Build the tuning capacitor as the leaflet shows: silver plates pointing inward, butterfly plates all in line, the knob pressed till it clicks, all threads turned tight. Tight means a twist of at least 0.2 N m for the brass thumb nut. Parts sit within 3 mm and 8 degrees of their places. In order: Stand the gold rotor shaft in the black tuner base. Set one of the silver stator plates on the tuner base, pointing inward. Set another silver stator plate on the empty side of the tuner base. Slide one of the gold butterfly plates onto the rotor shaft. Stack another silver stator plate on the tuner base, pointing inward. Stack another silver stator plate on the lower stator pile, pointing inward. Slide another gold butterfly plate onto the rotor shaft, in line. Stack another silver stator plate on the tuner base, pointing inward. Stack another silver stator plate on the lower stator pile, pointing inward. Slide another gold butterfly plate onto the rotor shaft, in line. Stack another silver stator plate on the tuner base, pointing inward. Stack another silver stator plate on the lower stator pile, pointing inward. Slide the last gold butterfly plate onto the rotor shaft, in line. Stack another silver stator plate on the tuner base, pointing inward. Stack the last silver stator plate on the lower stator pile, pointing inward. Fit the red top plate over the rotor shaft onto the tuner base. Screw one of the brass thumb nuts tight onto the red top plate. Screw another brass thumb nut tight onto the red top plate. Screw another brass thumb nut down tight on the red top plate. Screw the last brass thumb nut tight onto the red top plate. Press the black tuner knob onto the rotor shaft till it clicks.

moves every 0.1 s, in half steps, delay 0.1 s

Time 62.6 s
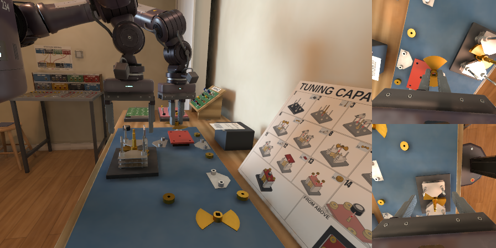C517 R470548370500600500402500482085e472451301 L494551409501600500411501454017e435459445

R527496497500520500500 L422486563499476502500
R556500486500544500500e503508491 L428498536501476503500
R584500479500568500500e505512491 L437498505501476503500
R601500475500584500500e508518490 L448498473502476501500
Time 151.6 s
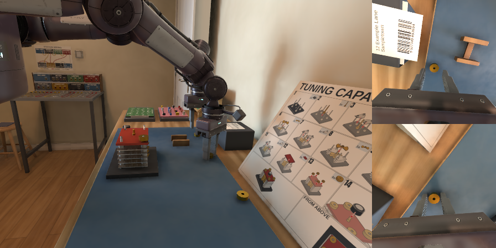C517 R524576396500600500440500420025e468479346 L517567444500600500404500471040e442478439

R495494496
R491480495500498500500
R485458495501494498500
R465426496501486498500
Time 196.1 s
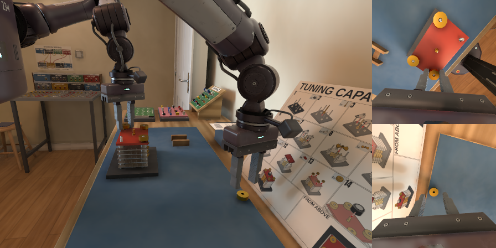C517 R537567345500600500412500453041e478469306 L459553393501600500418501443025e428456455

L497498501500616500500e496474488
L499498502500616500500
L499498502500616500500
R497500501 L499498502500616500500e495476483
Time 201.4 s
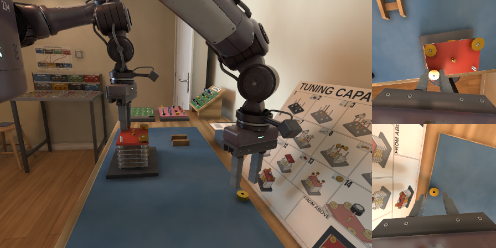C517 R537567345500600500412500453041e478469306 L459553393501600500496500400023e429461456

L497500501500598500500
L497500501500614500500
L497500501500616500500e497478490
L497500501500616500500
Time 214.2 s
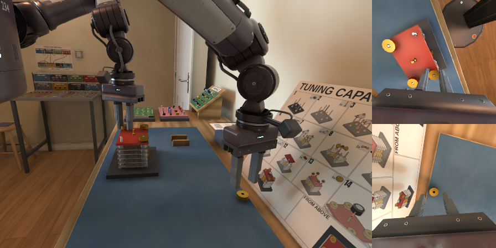C517 R537567345500600500412500453041e478469306 L459554393500600499406500535023e426450452

L499500502500542500500
L499500502500568500500e498484489
L499500502500594500500
L499500502500606500500
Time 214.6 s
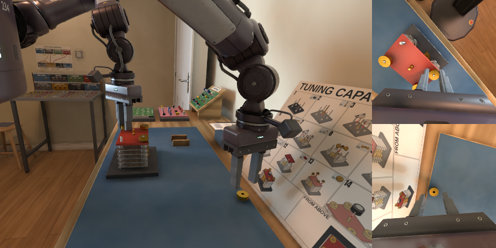C517 R537567345500600500412500453041e478469306 L459554393500600499426500568023e426448450

L501500503500606500500e499478480
L501500503500590500500
L502500501500570500500
L502500501500560500500
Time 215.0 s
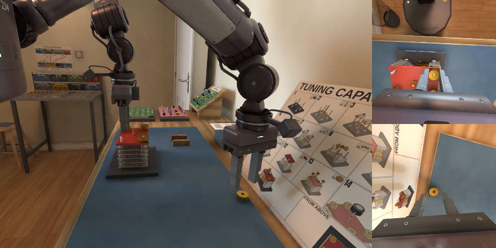C517 R537567345500600500412500453041e478469306 L458554393499600500493500600023e425443447

L500500500500560500500
L500500500501560498500e497486484
L500500500501560498500
L500500500500560500500
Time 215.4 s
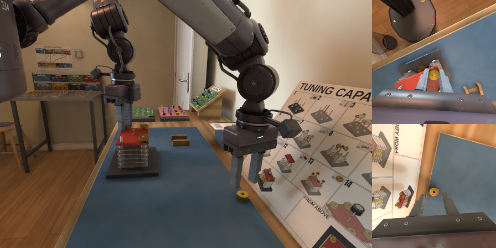C517 R537567346500600500412500453041e478469306 L459554393499600500538500592023e424440445

L500500500500560500500
L500500500498560499500e497486484
L497500501500500500500
hold
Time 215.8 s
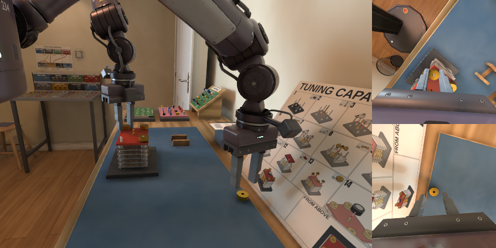C517 R537567346500600500412500453041e478469306 L459554394499600500574501567023e423437442

hold
hold
hold
L498500499500502500500
L498500499500526500500
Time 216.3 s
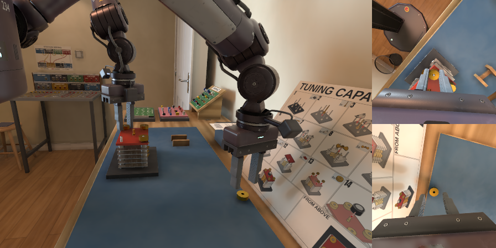C517 R537567345500600500412500453041e478469306 L459554394499600500567501574023e423438442

L500500500500550500500
L498500499500540500500
L498500499500518500500
hold
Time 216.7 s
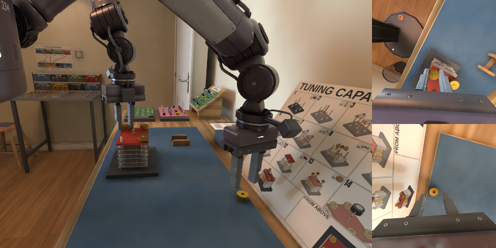C517 R537567346500600500412500453041e478469306 L459554393499600501583501556023e423437440

hold
R496518499 L498500499499504497500
R496536499500502500500
R496536499
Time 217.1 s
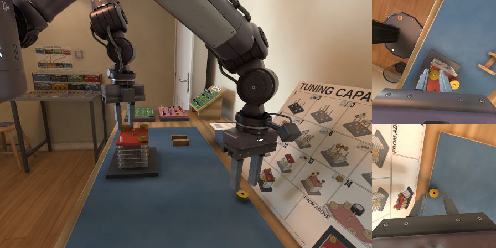C517 R537570345499600500412499453041e478470306 L459554393499600501583500556023e423437441

R498526499 L498500499499502497500
R498516499
R498508499501500498460 L498500499499502497515
hold
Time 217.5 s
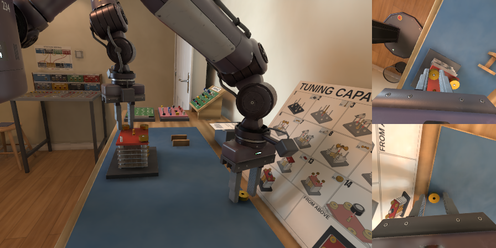C517 R537576345500600500411500454041e479474307 L459554393499600500583500556023e423437441

hold
hold
hold
hold
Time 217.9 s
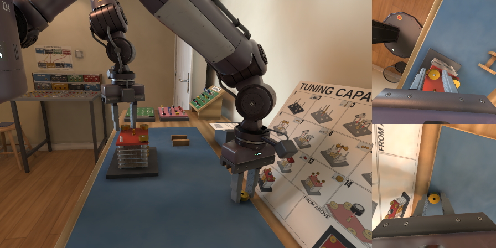C517 R537576345500600500411500454023e479474307 L459554393500600500583500555038e423437441

hold
hold
R496494501 L497496501500500500508
R491480501 L498484499
R486458503500496500500 L497472501500498500500
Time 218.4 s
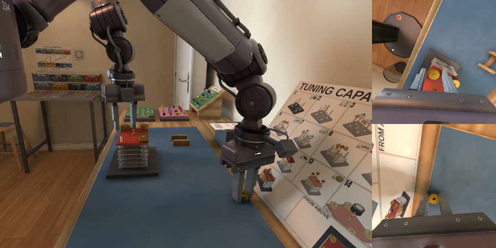C517 R537575345500600500411500454023e479474306 L459554393500600500584500555038e423437441

R467424509500486500500 L494476511500484500500
R445400518500476500500 L490488522500464500500
R418400526498466499500 L486496538500436500500
R399416532497456501500 L484498550500414500500
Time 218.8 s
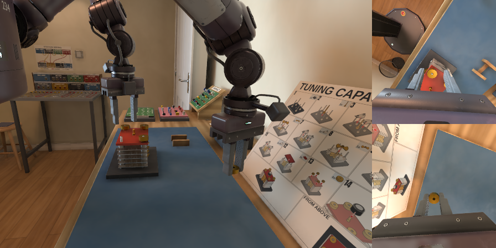C517 R528558348501600501418501442023e476463301 L458550397500600500571500571046e420435444

R389448537499452502500 L482500555500404500500e475518551
R385478537499450502500 L482500557500402500500e475528559
R385494537499448502500 L482498555500402500500e474540565
R386498538499448502500 L482500555500400500500e471536557
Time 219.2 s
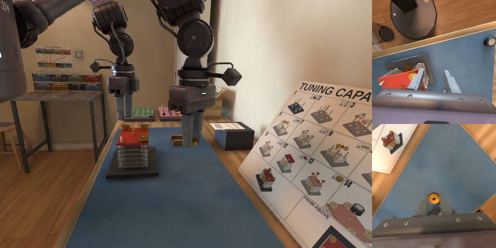C517 R501549357500600500449500414023e470450294 L454549410500600499496501600046e412442461

R386500538500450500500 L482500555502400501500e468538552
R385500535502450501500 L482500555502402501500e466544552
R390498533499452502500 L480500555502402501500e462536546
R399498532499456502500 L482498555500402500500e459526536
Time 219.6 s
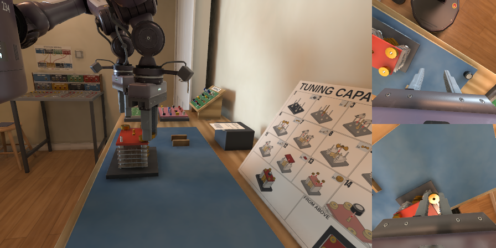C517 R477549365500600500485500401023e469447298 L450550423500600500428500569046e403451473

R418500526500464500500 L483498553500402500500e459522532
R441500517502474501500 L483500553502400501500e460522528
R466500507501486503500 L483500553502400501500e459524526
R487498502 L484498551502402501500e457524525
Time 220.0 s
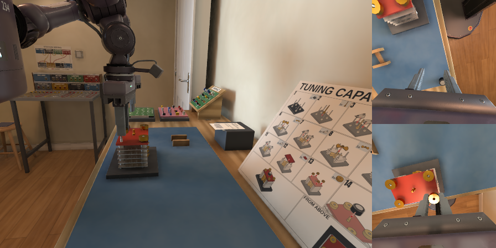C517 R463549370500600500506500400023e468445303 L447550435500600500400500499046e393456480

R496498501500498500500 L484498551500402500500e459524519
L483500553500402500500e457524519
L483506553502402501500
L484520551502402501500
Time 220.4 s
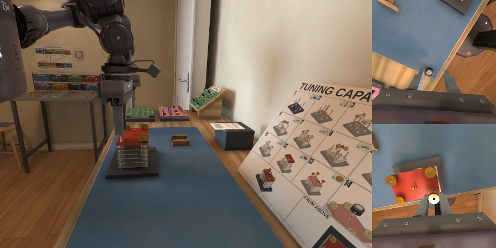C517 R463549370500600500507500400023e468445304 L444550446500600500422500438046e385460483

R499500496 L485548548500410500500
L486570540500424500500
L491564524502452501500
L495544509502478501500
